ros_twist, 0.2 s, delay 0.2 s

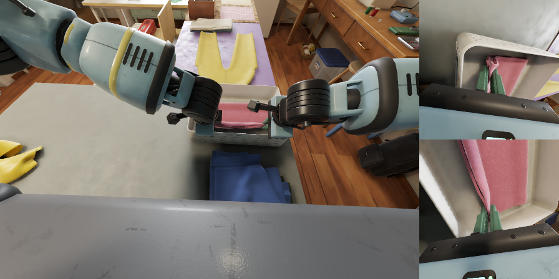R 497 -183 36, 42 -1 -91, 91 -1 42, 7. L 498 21 33, 41 -2 -91, 91 -1 41, 7. Base. Camera 203 3 426, 51 2 -86, 4 -100 0

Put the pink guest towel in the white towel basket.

right_twist: {linear: {x: -0.003, y: 0.001, z: -0.004}, angular: {x: -0.05, y: 0.28, z: 0.00}}
right_gripper: {position: 0.030}
left_twist: {linear: {x: -0.002, y: 0.000, z: -0.002}, angular: {x: -0.01, y: 0.31, z: 0.00}}
left_gripper: {position: 0.030}
cmd_vel: {linear: {x: 0.000, y: 0.000}, angular: {z: 0.00}}
